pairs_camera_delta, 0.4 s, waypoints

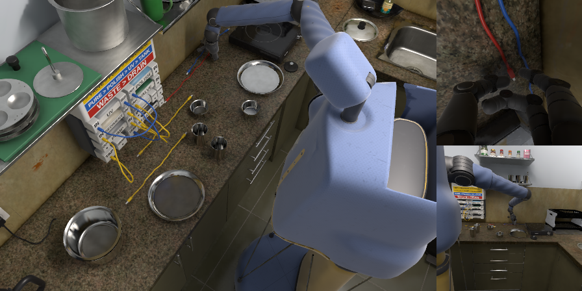R -44 -526 2118, -4 10 99, -49 -87 7, 0, tips 0 -10 165, 15 28 178, -15 -25 119. Base. Camera 1502, 0 -55 -83

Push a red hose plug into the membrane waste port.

position x=-3 y=-8 z=-15 rotation rx=+0.0 ry=+0.1 rz=+0.0 thumb thumb_x=+0 thumb_y=+0 thumb_z=+4 index index_x=+0 index_y=+0 index_z=+0 middle middle_x=+0 middle_y=+0 middle_z=+0
